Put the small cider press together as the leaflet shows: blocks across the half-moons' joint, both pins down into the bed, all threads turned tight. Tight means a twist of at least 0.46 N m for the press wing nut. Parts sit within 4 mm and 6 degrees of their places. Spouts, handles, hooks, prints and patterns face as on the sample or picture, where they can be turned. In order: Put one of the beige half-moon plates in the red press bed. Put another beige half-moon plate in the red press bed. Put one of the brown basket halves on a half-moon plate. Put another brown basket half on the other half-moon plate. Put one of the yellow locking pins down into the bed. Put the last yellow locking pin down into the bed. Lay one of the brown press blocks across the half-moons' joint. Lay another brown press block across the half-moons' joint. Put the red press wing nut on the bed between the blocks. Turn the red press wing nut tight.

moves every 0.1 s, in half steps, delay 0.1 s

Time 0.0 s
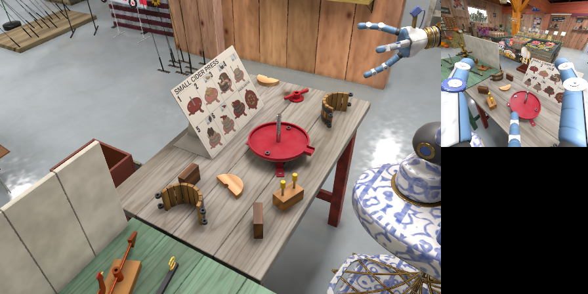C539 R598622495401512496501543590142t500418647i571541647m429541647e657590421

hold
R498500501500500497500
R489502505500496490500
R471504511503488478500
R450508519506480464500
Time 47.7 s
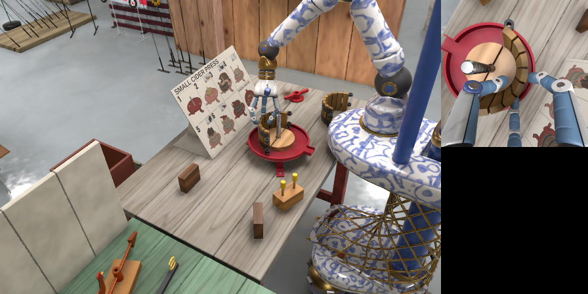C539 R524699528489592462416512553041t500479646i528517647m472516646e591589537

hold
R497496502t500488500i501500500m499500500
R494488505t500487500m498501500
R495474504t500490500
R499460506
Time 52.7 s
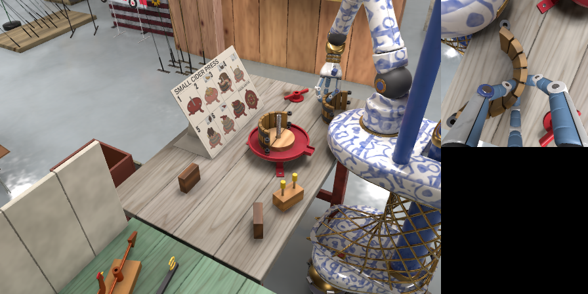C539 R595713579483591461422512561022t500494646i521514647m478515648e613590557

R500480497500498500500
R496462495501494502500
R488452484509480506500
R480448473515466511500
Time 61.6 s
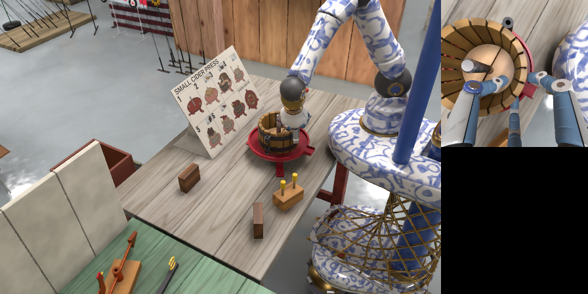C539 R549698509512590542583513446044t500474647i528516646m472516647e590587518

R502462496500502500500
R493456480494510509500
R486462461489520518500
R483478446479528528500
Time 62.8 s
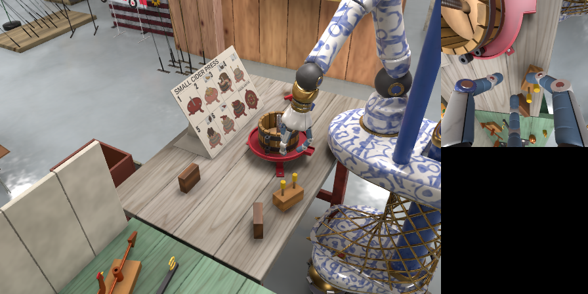C539 R537693473484599500529504404046t500469647i527515646m473515647e596584513

R465520409501550474500
R474516427500538483500
R483510450495526494500
R492504476494514499500
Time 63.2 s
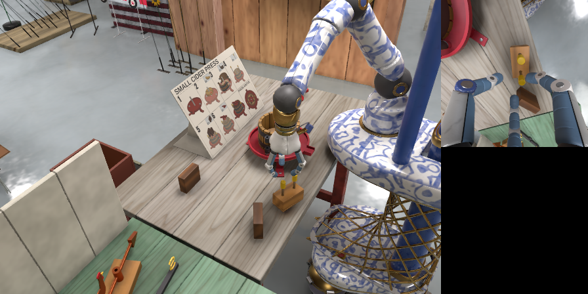C539 R531697455500600502496502400046t500469647i527515646m473515647e579594504

hold
hold
R501500502500500500500
hold
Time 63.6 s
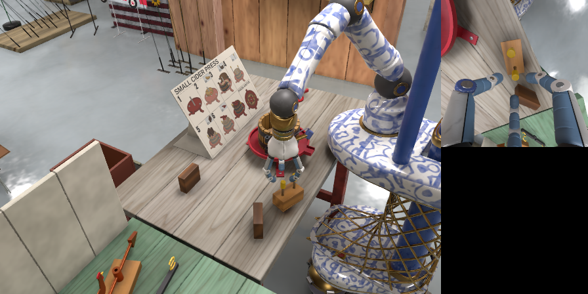C539 R531697453500600500492500400046t500469647i527515646m473515647e579595504

R500502500t500503500i498499500m503498500
R502514499t500505500i496498500m505497500
R504530499t500505500i496498500m505497500
R504534499t500505500i496498500m504498500
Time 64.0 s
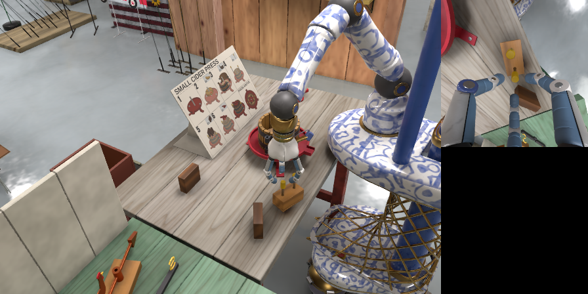C539 R531701453500600500492500400038t500473647i524514646m477513647e578596503

R503530500t500503499i496498499m505498498
R501518502t500510496i487493495m514492494
Rt500502499i498499499m503498499
R500500500t500506498i493496497m507496497
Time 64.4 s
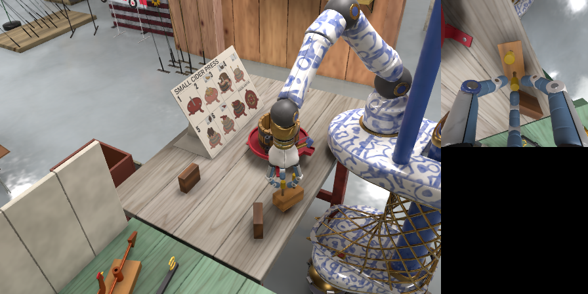C539 R531705453500600500492500400019t500481644i516509644m486508644e576597503

Rt500495502i505503503m493504503
hold
Rt500498502i503501503m498501503
Rt500503501i497498501m503499501
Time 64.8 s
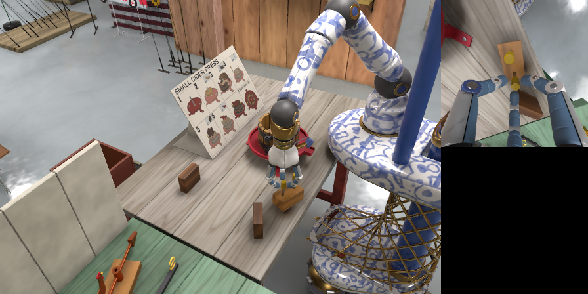C539 R531705453500600500492500400029t500477646i520511647m481511647e576597503

Rm504498500
Rt500505500i495497500m505497500
Rt500505500i495497500m505497500
Rt500505500i495497500
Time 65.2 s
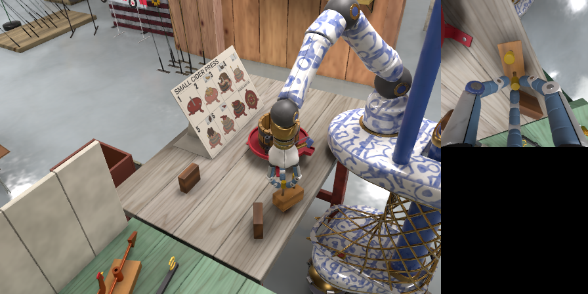C539 R531705453500600500492500400018t500482647i515509647m486508647e576597503

Rt500505500i495497500m505497500
Rt500501500i498499499m502499499
Rt500505497i492496495m508495495
Rt500510494i486492491m513492491
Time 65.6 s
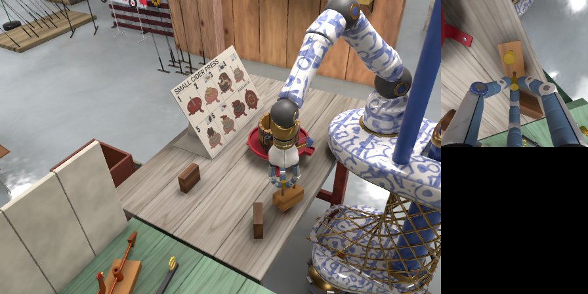C539 R531705453500600500492500400012t500485647i512507647m489507647e576597503

R500498500t500513493i483490489m517490489
R500482500i484491490m516491490
R500466500
R500458500
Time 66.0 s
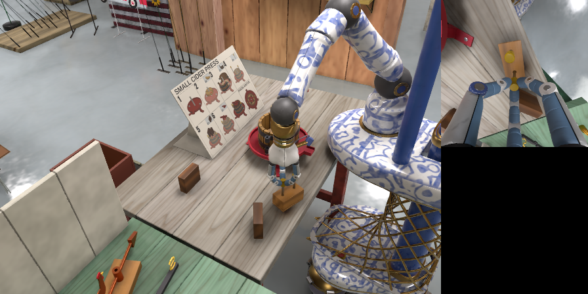C539 R531701453500600500492500400010t500486646i512506646m489506646e578596503

R501454502
R499448508500502500500
R495444521500506500500
R490442544500514500500
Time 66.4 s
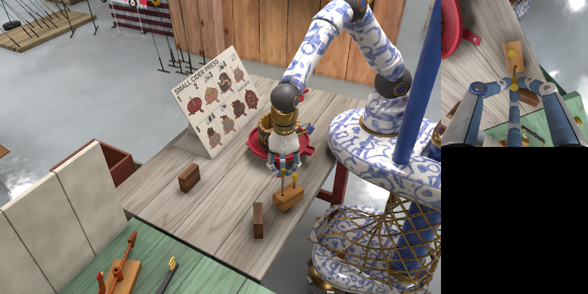C539 R531690455500600500490500400010t500486646i512506646m489506646e583592506

R485446568500524500500
R484452583500528500500
R483458589502530499500
R482462590502530499500
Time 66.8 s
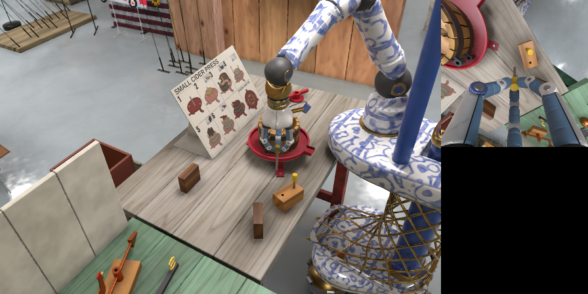C539 R527679472500600500470500404010t500486646i512506646m489506646e591586513

R482464590501530502500
R482466590501532502500
R484468586502530499500
R485476568502522499500
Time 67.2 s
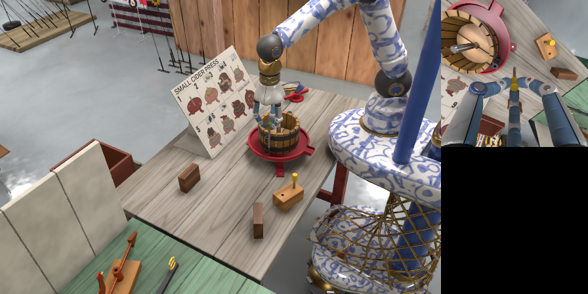C539 R524672489499600500451499413010t500486646i512506646m489506646e596584516

R492484543500514500500
R495492521
R498496507503502500500
R500500500
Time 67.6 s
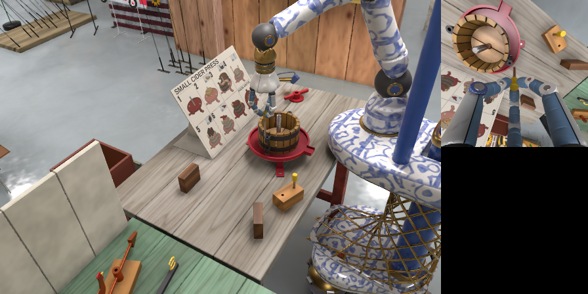C539 R522669498499600500443500418010t500486646i512506646m489506646e598584519

R502500499
hold
hold
R501500502i485490491m516492491
R504502505499500498500
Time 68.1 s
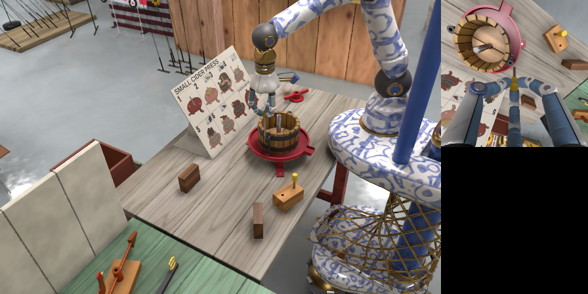C539 R522670497499600501444500417010t500486646i512506646m489506646e598583519

R506504508
R506504508
R504504509
R504504509499500498500
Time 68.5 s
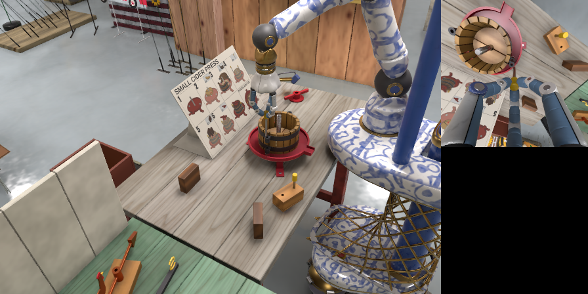C539 R524670499500600500444500417010t500486646i512506646m490506646e598583519

R505504506
R504506505
R502510503
R501510502
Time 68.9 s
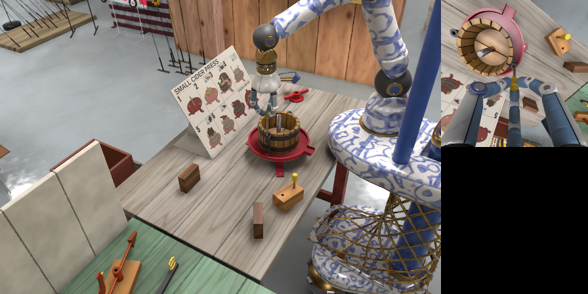C539 R524672500501600500444500417010t500486646i512506646m490506646e598583519

R501510502
R500510500
R498510501
R500510500
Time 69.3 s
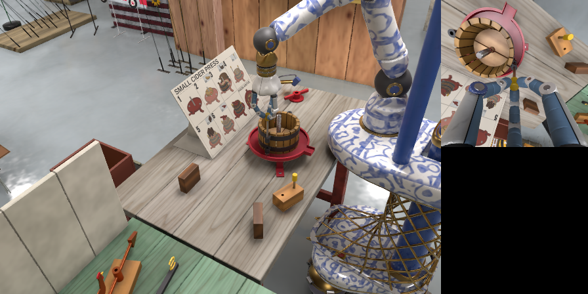C539 R524674501501600500444500417010t500486646i512506646m490506646e597584520

R501510502
R501510502
R500510500
R500510500
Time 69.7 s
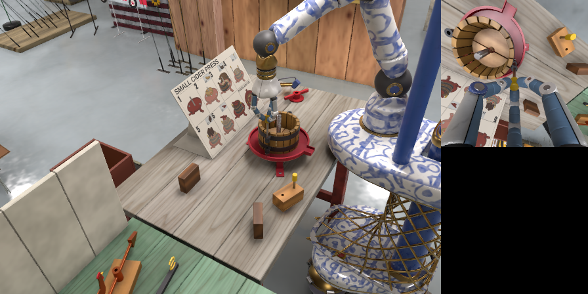C539 R524676501501600500444500417010t500486646i512506646m490506646e597584520

R500510500i484491490
R500510500
R502510499
R502510499
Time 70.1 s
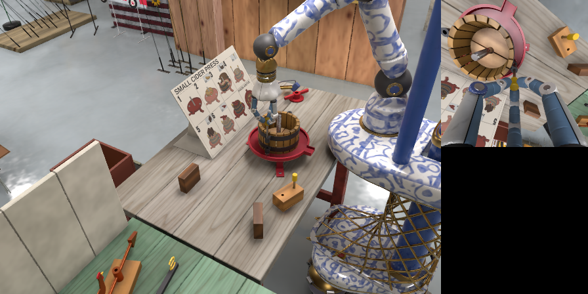C539 R524679501501600500444500417010t500486646i512506646m490506646e596584520

R500510500
R500510500
R500510500
R501510502
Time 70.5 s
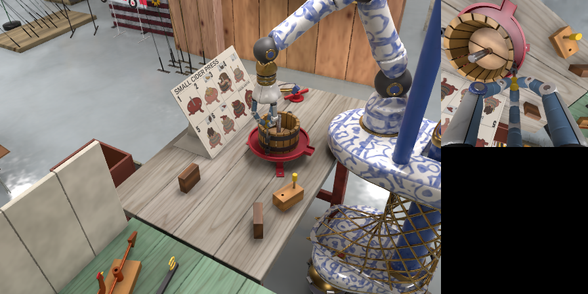C539 R524682501501600500444500417010t500486646i512506646m490506646e595585520

R501510502
R500510500
R500510500
R500510500
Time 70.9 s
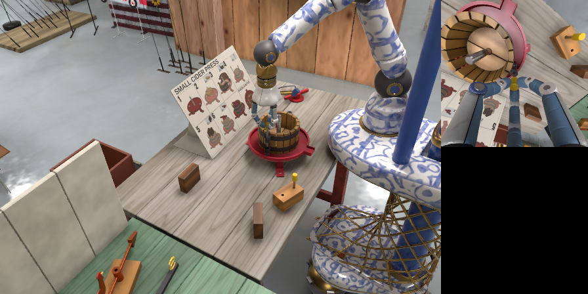C539 R524684501501600500443500417010t500486646i512506646m490506646e594585520

R500510500
R500510500
R500510500
R500510500
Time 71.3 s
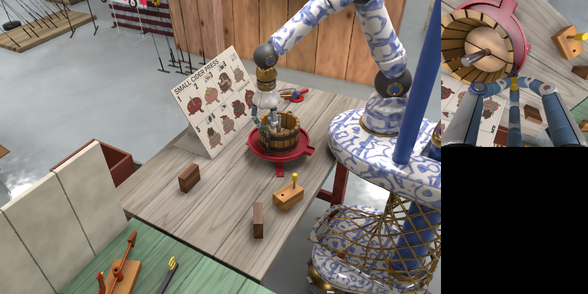C539 R524686501501600500444500417010t500486646i512506646m490506646e593586520

R503510500
R503510500
R503508500
R503510500
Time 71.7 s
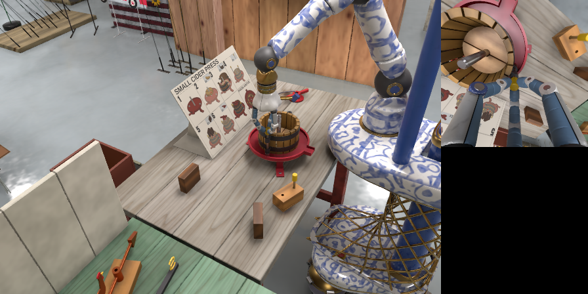C539 R525689501501600500444500417010t500486646i512506646m490506646e592586520

R502510499
R500510500
R500508500
hold
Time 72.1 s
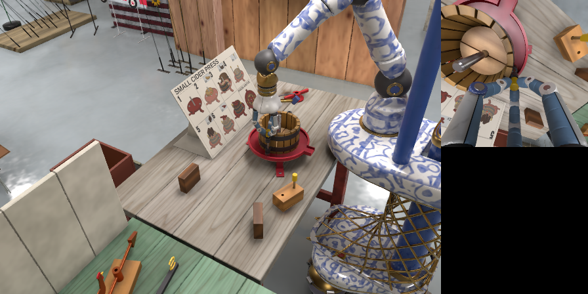C539 R525691501501600500444500417010t500486646i512506646m490506646e591587521

hold
hold
R500498500t500506497i492495496m508496496
R500496500t500499500i499500500m501500500
R500494500i501500500m499500500
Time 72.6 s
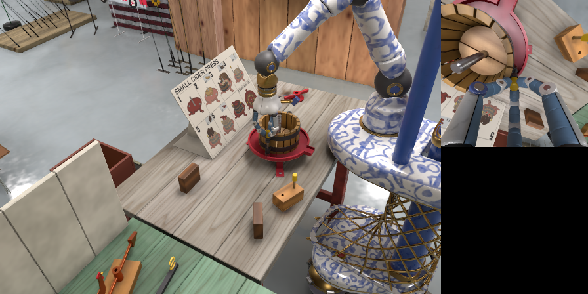C539 R525691501501600500444500417011t500485646i512506647m489506646e591587521

R500494500t500499500i501501500m499501500
R500492500t500498499i501501499m498501499
R500488500i502501499m498501499
R500484500t500492500i507504500m492505500
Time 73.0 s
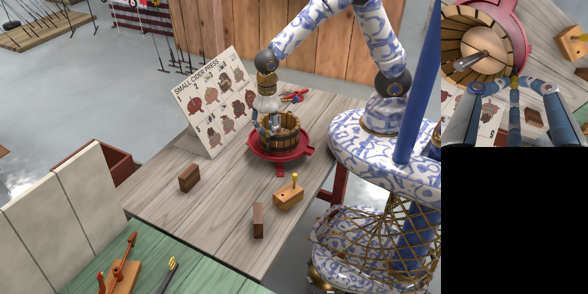C539 R525690501501600500444500417015t500483646i514508647m487507646e591586521

R500484500t500494501
hold
hold
Rt500499500i501501500
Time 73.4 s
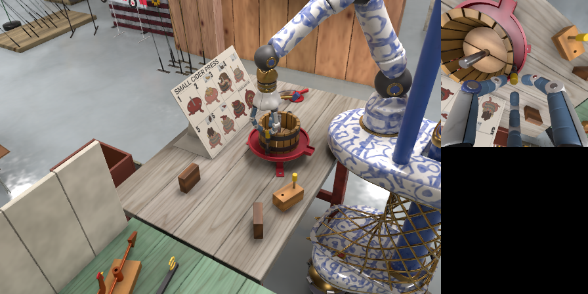C539 R525687501501600500444500417031t500477646i521511647m480512647e593586520

hold
R500496500
R502486493500504500500
R509478481500508503500
R521490457497516510500
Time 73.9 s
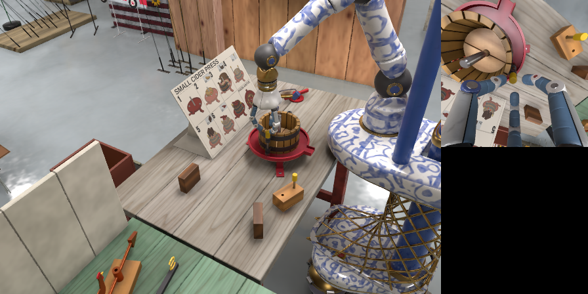C539 R525685499500600500442500419032t500476646i521512647m480512647e593585520

R532506432493524518500
R535518422490530520500
R537526418490530517500
R535530420495530504500
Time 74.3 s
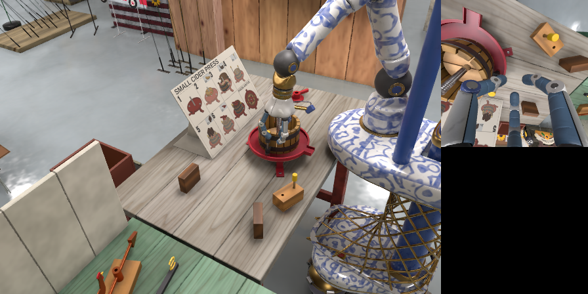C539 R532688482486599495427487433032t500476646i521512647m480512647e602582514

R532532419499530488500
R529532421503528480500
R527530425505528479500
R523522443504522485500
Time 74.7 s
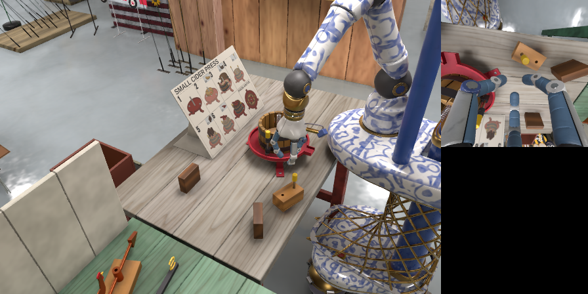C539 R538694467495600499414495449032t500476646i521512647m480512647e596584509

R516514464501514492500
R507506482
R502502496
hold
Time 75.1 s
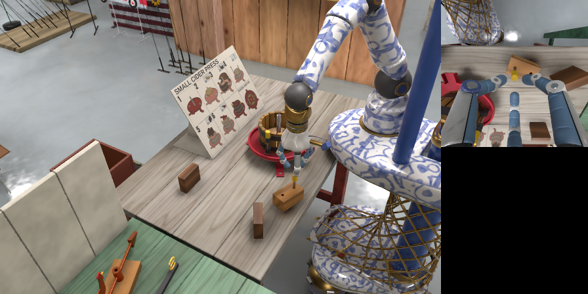C539 R541697460500600500410500457032t500476646i521512647m480512647e590588504

hold
R502516499
R502532499
R500534500
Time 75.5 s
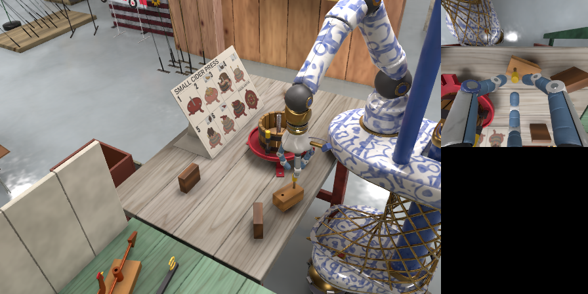C539 R541701460501600500410500457032t500476646i521512647m480512647e589589503

R500528500
R500518500
hold
hold
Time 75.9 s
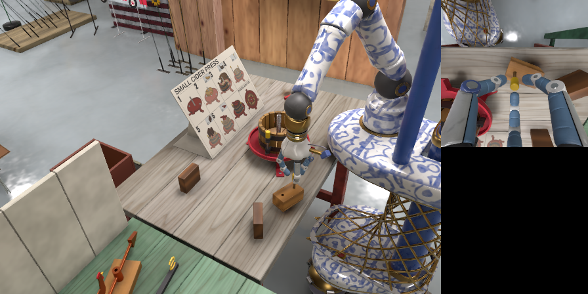C539 R541705460501600500410501457032t500476646i521512647m480512647e586590503

hold
Rt500505500i495497500m504497500
hold
Rt500505500i495497500m504497500
Rt500505500i495497500m505497500
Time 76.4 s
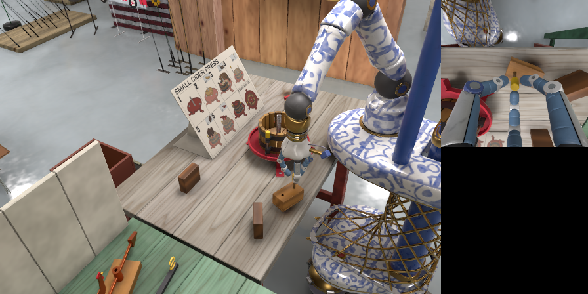C539 R541705460500600500410500457022t500481646i517509647m483510647e586590503

Rt500504500i495497500m505498500
Rt500505500i495497500m505497500
Rt500505500i495497499m505497499
Rt500501500i498499499m502499499
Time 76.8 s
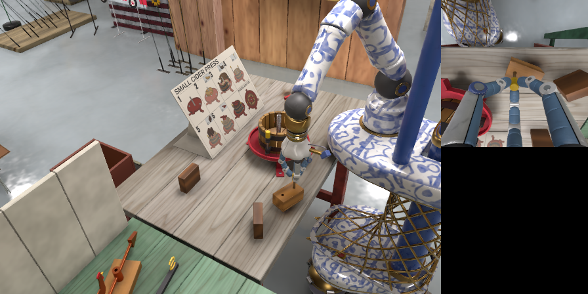C539 R541705460500600500410500457013t500486647i512507648m487507647e586590503

Rt500504497i492495495m507496495
Rt500509495i486492492m513492492
Rt500513493i483490489m517491490
Ri484491490m516491491
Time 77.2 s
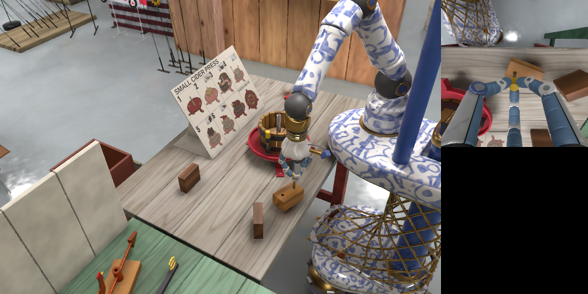C539 R541705460500600500410500457010t500486646i511506646m488506646e586590503

R500490500
R500476500
R500458500
R500442500
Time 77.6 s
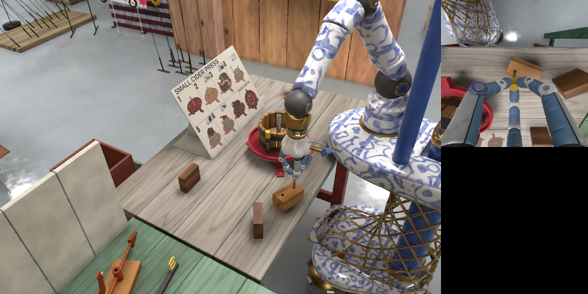C539 R541700460500600500410500457010t500486646i511506646m489506646e589588504

R500442500
R500454500
R498472501
R500488500500500500500
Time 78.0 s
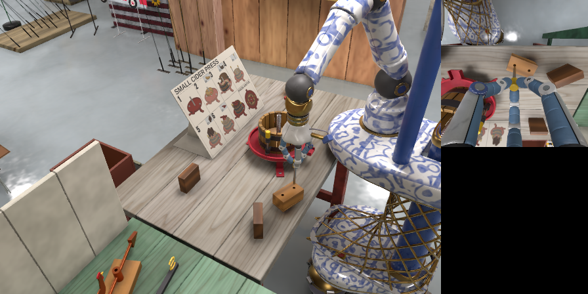C539 R541690460500600500410500457010t500486646i511506646m489506646e594586505

hold
hold
hold
B499501500
B498505500
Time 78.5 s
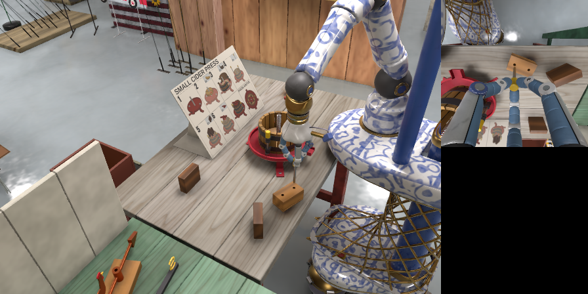C539 R541690460500600500410500457010t500486646i511506646m489506646e594586505

B496510500
B493515500
B491520500
B489524500
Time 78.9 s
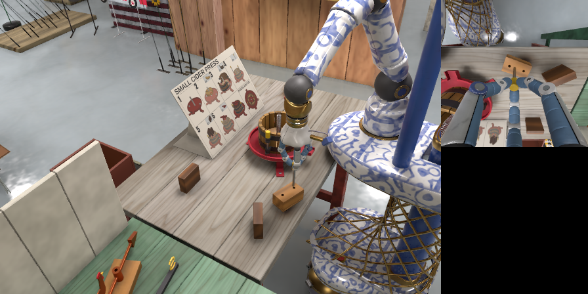C539 R540690453500600500410500457010t500486646i511506646m489506646e592586499

B487528500
B485531500
B485534500
B484535500
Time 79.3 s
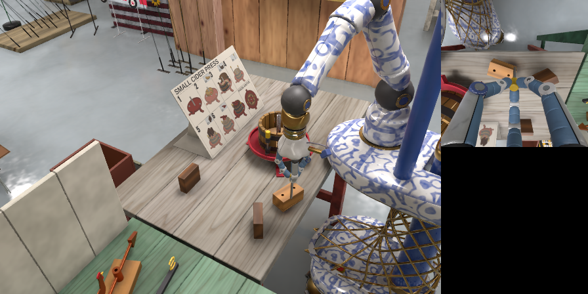C539 R536690441500600500410500457010t500486646i511506646m489506646e589586489

B484535500
B484535500
B484534500
B485533500
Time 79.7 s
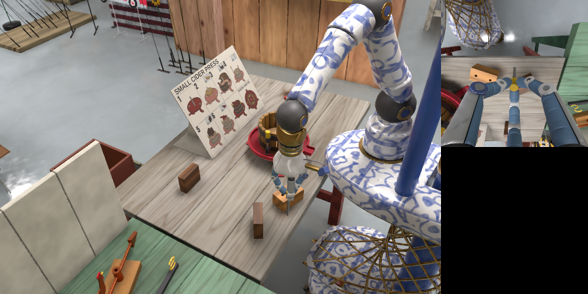C539 R530690423500600500410500457010t500486646i511506646m489506646e583586468

B486531500
B487528500
B489525500
B491520500
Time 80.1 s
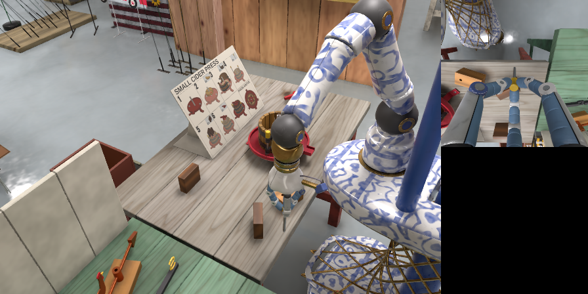C539 R526690409500600500410500457010t500486646i511506646m489506646e579586455

B493515500
B495510500
hold
hold
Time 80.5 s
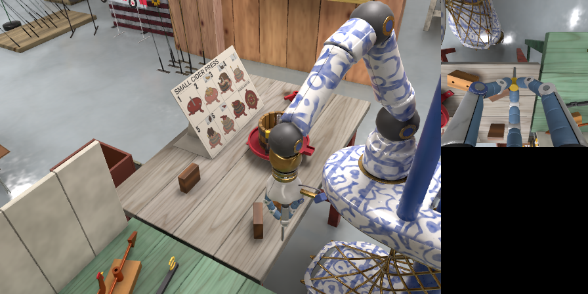C539 R524690404500600500410500457010t500486646i511506646m489506646e577586450

hold
hold
R503494520500502500500
R507484547500506500500
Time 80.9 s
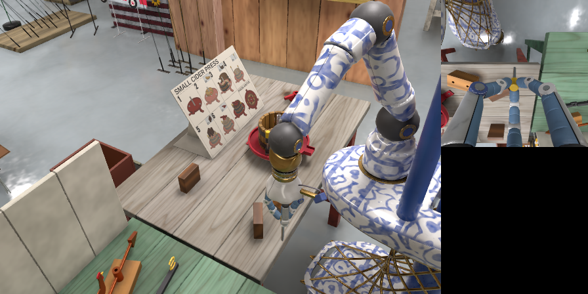C539 R525689406500600500410500457010t500486646i511506646m489506646e578585451

R509476573500508500500
R507470591500510500500
R503468602500510500500
R500468604502510499500m514491491
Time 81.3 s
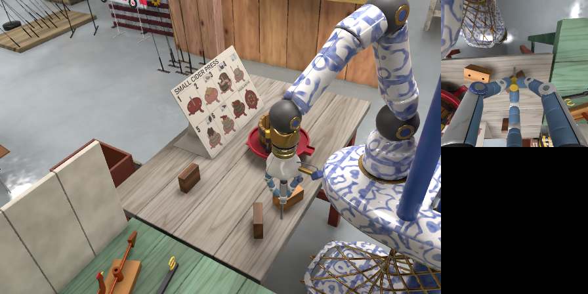C539 R526683425500600499407499464010t500486646i511506646m489506646e590580457

R497468604502512499500
R493468602502512499500
R491470603502512499500
R490470604502510499500
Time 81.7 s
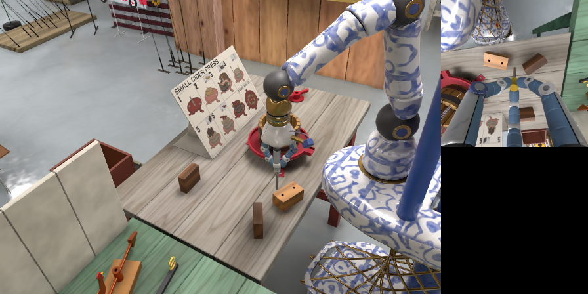C539 R525677445500600499404500471010t500486646i511506646m488506646e596579460

R491468603502510499500
R491468603502512499500
R494468604502512499500
R495470605503510500500
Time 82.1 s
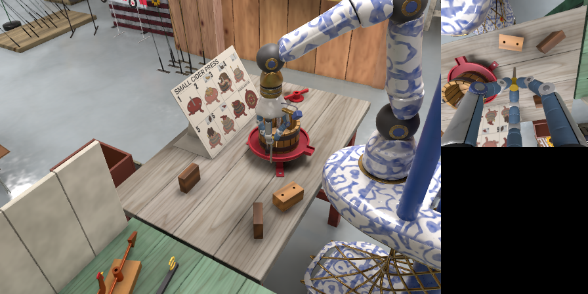C539 R524669471501600499402500480010t500486646i511506646m488506646e599578463

R500470604503510500500
R503470602502512499500
R509472603502512499500
R516474603501512502500
